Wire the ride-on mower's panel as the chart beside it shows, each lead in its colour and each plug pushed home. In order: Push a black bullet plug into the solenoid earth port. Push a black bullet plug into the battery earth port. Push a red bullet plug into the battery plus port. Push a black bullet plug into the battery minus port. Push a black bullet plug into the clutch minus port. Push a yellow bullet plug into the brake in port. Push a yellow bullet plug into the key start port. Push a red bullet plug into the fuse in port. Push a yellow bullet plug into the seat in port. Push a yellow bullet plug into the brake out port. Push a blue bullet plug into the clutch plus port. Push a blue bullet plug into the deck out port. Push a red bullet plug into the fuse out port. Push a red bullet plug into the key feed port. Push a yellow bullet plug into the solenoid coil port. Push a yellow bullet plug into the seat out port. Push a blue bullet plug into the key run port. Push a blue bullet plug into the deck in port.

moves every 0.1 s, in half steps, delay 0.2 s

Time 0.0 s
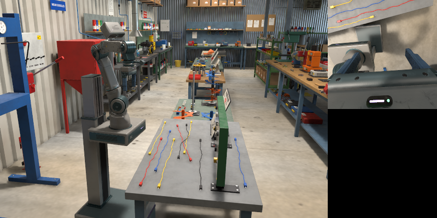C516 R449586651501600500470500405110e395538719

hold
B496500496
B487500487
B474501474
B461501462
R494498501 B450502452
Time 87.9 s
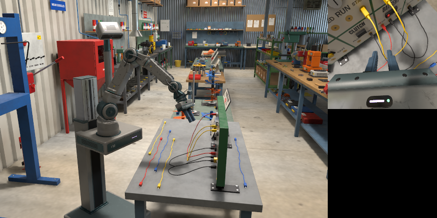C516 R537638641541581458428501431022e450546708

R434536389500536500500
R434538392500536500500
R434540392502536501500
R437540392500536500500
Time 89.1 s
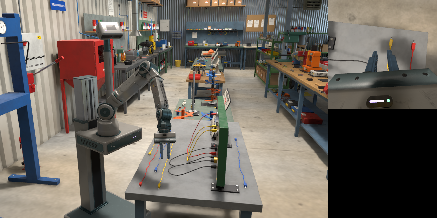C516 R499666574500582442400500500022e479569675

R485564474499510502500
R494542491
R501518498
R500504500
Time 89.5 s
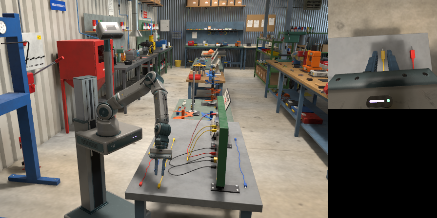C516 R493681564492582443401499513022e485581667

hold
hold
R500516500500502500500
R500534500500504500500
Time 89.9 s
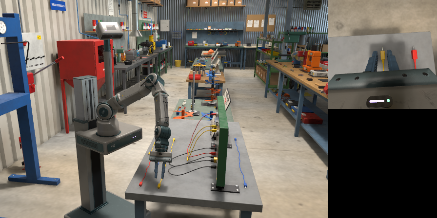C516 R494682564492581442401500512022e485581667

R500544500
R498542499501502498500
R498532499
R500522500
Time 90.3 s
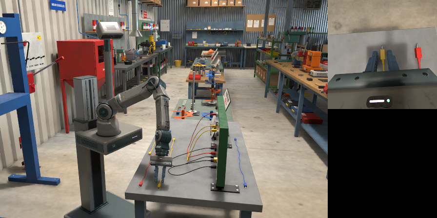C516 R493690564492582443401500515022e488586665

hold
hold
R500500500500500500478
hold
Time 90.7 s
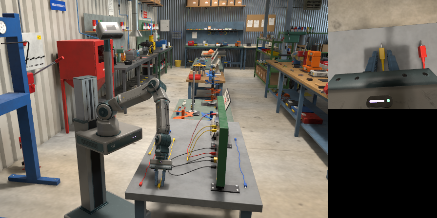C516 R493693564492582443401500515022e488588664

hold
hold
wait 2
R502474501500498500500
R506444502500492500500
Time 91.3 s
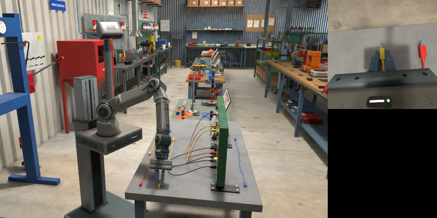C516 R494693564492582443401500515012e488588664

R517418508500476500500
R529412512500460500500
R542416514500450500500
R548426516500448500500
